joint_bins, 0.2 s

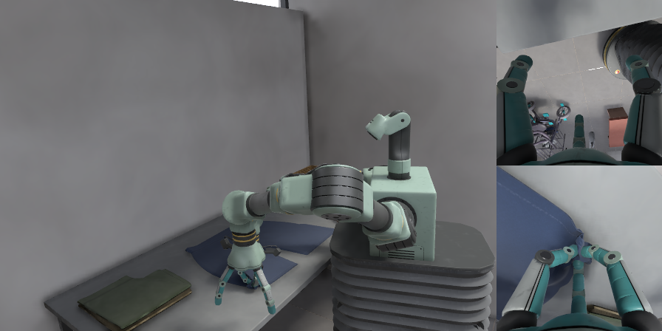R joints 89 -5 -96 73 -121 100 156, 491 119 800, 1 2 -100, 31 95 2, 2, tips 0 -8 146, 6 6 145, -10 4 145. L joints -19 126 13 115 -85 82 -83, 384 402 951, 0 0 -100, 0 -100 0, 142, tips 0 82 147, 71 -41 147, -71 -41 147. Torso joints 253. Base. Camera 53 1156 1492, 36 -90 -24, -93 -36 -8

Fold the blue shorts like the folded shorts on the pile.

131 138 133 143 126 125 135 75 128 128 128 128 128 128 128 128 128 128 128 128 128 128 128 128 255 128 128 128 128 128 128 128 128 128 128 128 128 128
